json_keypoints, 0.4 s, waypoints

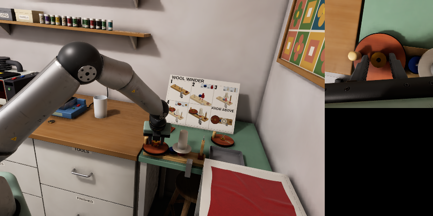R 652 -5 839, 31 33 -89, 73 -69 0, 40. Base. Camera 77 -615 1338, 65 67 -37, 74 -67 8
{"arm": {"points": [614.8, -44.5, 946.2, 630.4, 15.4, 839.2, 673.8, -25.5, 839.2]}, "base": [0.0, 0.0, 0.000]}

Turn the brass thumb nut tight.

{"arm": {"points": [633.8, -23.4, 959.7, 625.6, 8.0, 840.4, 680.5, -14.7, 845.5]}, "base": [0.1, 0.0, 0.000]}
